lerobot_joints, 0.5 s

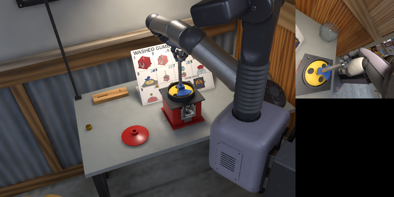R joints 122 -4 -35 51 2 -102 128, 513 -322 1088, 0 -1 -100, -88 -47 0, 7, tips 8 28 104, 21 48 105, 6 48 105, -9 36 47. Torso joints 795. Base. Camera -157 514 1715, 58 -53 -61, -73 -67 -11
{"j1.pos": 122.1, "j2.pos": -3.6, "j3.pos": -35.0, "j4.pos": 51.0, "j5.pos": 2.2, "j6.pos": -101.9, "j7.pos": 127.6, "grip.pos": 9, "thumb_x.pos": 7.6, "thumb_y.pos": 28.1, "thumb_z.pos": 104.4, "index_x.pos": 21.0, "index_y.pos": 47.7, "index_z.pos": 105.3, "middle_x.pos": 6.2, "middle_y.pos": 48.0, "middle_z.pos": 104.7, "ring_x.pos": -8.8, "ring_y.pos": 36.0, "ring_z.pos": 47.0, "t1.pos": 795.1, "forward.pos": 0.0, "left.pos": 0.0, "turn_left.pos": 0.0}

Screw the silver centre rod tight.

{"j1.pos": 122.6, "j2.pos": -3.4, "j3.pos": -35.2, "j4.pos": 50.3, "j5.pos": 1.9, "j6.pos": -102.8, "j7.pos": 127.2, "grip.pos": 44, "thumb_x.pos": 11.1, "thumb_y.pos": 9.7, "thumb_z.pos": 103.7, "index_x.pos": 20.7, "index_y.pos": 65.9, "index_z.pos": 105.0, "middle_x.pos": 6.1, "middle_y.pos": 67.2, "middle_z.pos": 104.7, "ring_x.pos": -8.8, "ring_y.pos": 34.5, "ring_z.pos": 51.6, "t1.pos": 795.1, "forward.pos": 0.0, "left.pos": 0.0, "turn_left.pos": 0.0}
